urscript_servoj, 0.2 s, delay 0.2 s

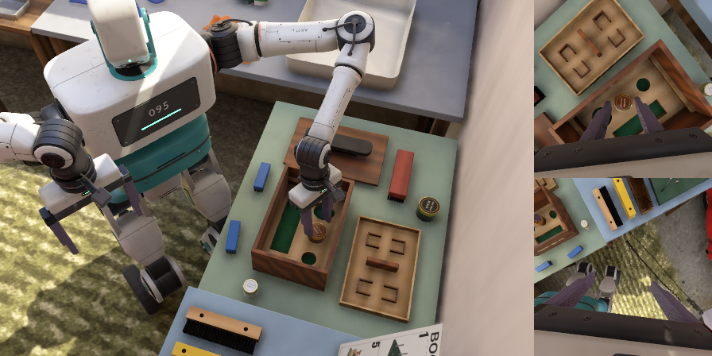R joints -10 135 43 123 -39 85 -128, 300 -221 337, 0 0 -100, 0 -100 0, 128. L joints 107 49 -120 115 -96 67 -110, 446 222 82, 15 1 -99, 7 -100 0, 54. Torso joints 301. Base. Camera 890 -256 1190, -47 34 -81, 60 80 -2
servoj([-0.1786, 2.3573, 0.7444, 2.1426, -0.6869, 1.4794, -2.2325]) # right
rq_move(0) # right
servoj([1.8602, 0.8502, -2.0860, 2.0089, -1.6681, 1.1669, -1.9187]) # left
rq_move(148) # left
set_torso([0.301])
set_base([0.000, 0.000, 0.0000])

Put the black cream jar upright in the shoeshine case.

servoj([-0.1783, 2.3586, 0.7454, 2.1406, -0.6855, 1.4810, -2.2330]) # right
servoj([1.9906, 0.9047, -2.0508, 1.9702, -1.5280, 1.2897, -1.9459]) # left
rq_move(96) # left
set_base([0.000, 0.000, 0.0001])
